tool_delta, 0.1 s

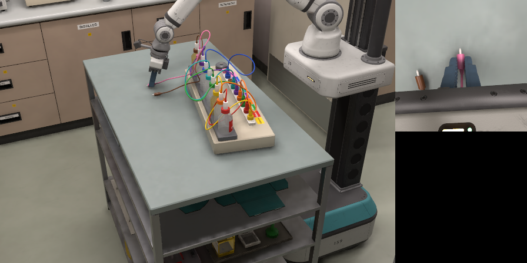R -204 905 1735, -27 96 1, 2 -1 100, 12. Base. Camera 924, -1 55 84, 100 3 0

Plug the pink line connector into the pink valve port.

R500500497501500501488 B500500500
